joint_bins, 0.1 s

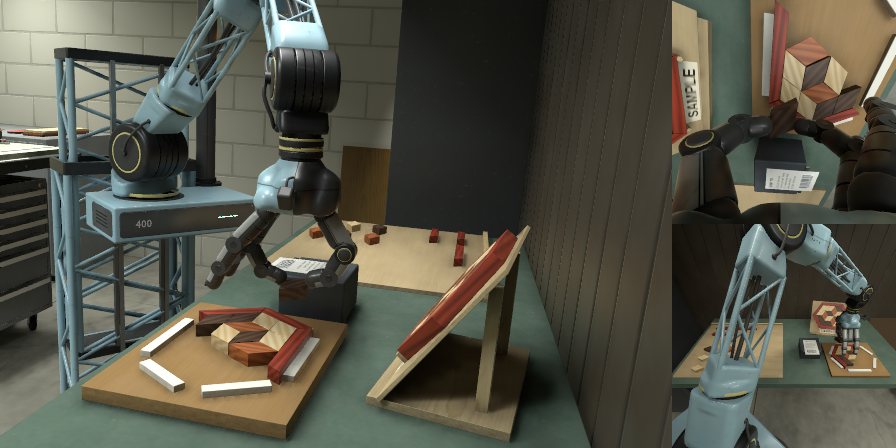R joints -22 37 -39 94 27 59 113, 754 -58 104, -1 1 -100, -75 -67 0, 26, tips 0 -27 158, 30 108 169, 0 22 160, -30 109 169. Torso joints 455. Base. Camera 1388 -509 361, -76 62 -21, 62 78 6

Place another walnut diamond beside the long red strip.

135 136 126 117 132 133 125 18 128 128 128 128 128 128 128 128 128 128 128 128 128 128 128 128
